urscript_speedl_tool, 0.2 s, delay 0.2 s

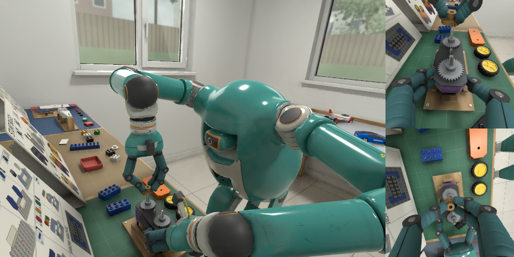R -96 315 487, 4 100 3, 84 -5 54, 11, tips 0 -13 144, 12 15 146, -12 16 147. L -43 399 427, -51 58 64, 78 1 62, 45, tips 0 32 145, 12 -31 146, -12 -30 146. Base. Camera 1255, 2 31 95, 100 -6 0

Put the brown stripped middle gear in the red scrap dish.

speedl(in_tool([0.190, -0.067, -0.003, -0.03, -0.03, 0.71]), a=5) # right
rq_move(255) # right
set_thumb([0.000, 0.000, 0.000]) # right
set_index([0.000, 0.000, 0.000]) # right
set_middle([0.000, 0.000, 0.000]) # right
speedl(in_tool([0.000, 0.000, 0.000, 0.00, 0.00, 0.00]), a=5) # left
rq_move(194) # left
set_thumb([0.000, 0.000, 0.000]) # left
set_index([0.000, 0.000, 0.000]) # left
set_middle([0.000, 0.000, 0.000]) # left
set_base([0.000, 0.000, 0.00])
